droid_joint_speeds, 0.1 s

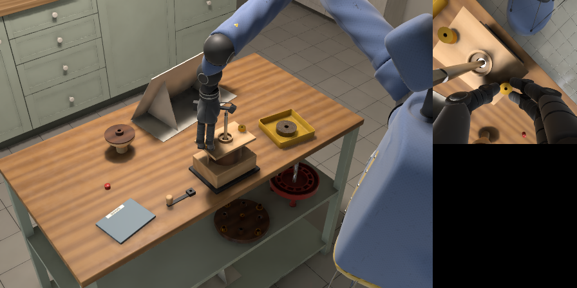R joints 121 25 -116 115 -67 19 71, 674 -55 1020, 1 0 -100, -30 95 0, 17, tips 0 -21 176, 15 19 177, -15 18 177. Torso joints 660. Camera 24 1093 2122, 36 -67 -64, -87 -49 1

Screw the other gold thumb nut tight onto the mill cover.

[-0.04, 0.01, 0.05, -0.01, -0.06, -0.02, 1.10, 1.00, 0.000, -0.018, 0.009, 0.000, 0.000, 0.000, 0.000, 0.011, 0.005, 0.002]
